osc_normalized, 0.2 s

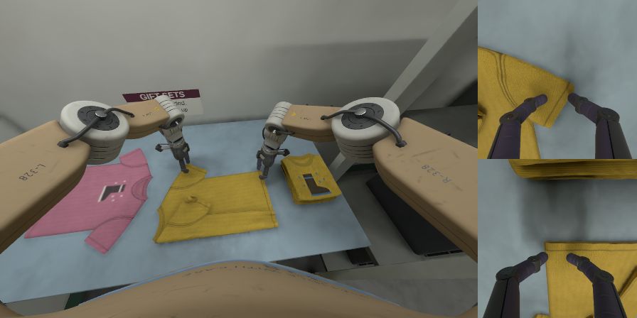R 478 -91 34, -1 14 -99, -99 -12 -1, 29, tips 0 -23 146, 0 22 147. L 511 233 34, 0 -1 -100, 99 12 0, 32, tips 0 25 146, 0 -24 147. Base. Head 0 52. Camera 95 1 619, 61 0 -79, 0 -100 0

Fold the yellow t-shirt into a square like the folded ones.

[-0.002, 0.000, -0.057, -0.001, 0.004, 0.004, 0.54, 0.000, 0.000, 0.000, 0.000, 0.000, 0.000, 0.004, 0.000, -0.059, 0.000, 0.000, 0.000, 0.48, 0.000, 0.000, 0.000, 0.000, 0.000, 0.000, 0.000, 0.000, 0.000, 0.000, 0.000]
